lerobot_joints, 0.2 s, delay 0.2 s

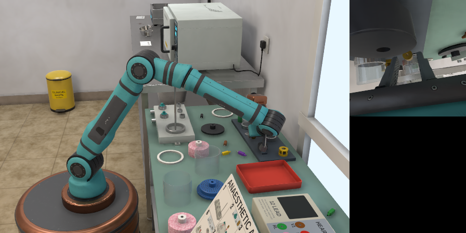R joints 11 28 86 44 93 -125, 844 9 39, -20 75 -63, -97 -26 0, 36. Base. Camera 685 -1605 849, -11 90 -41, 99 11 -1
{"j1.pos": 10.8, "j2.pos": 28.0, "j3.pos": 85.7, "j4.pos": 44.4, "j5.pos": 93.1, "j6.pos": -124.7, "grip.pos": 33, "forward.pos": 0.0, "left.pos": 0.0, "turn_left.pos": 0.0}

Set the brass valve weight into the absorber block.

{"j1.pos": 10.1, "j2.pos": 27.8, "j3.pos": 86.9, "j4.pos": 44.7, "j5.pos": 91.9, "j6.pos": -125.0, "grip.pos": 33, "forward.pos": 0.0, "left.pos": 0.0, "turn_left.pos": 0.0}
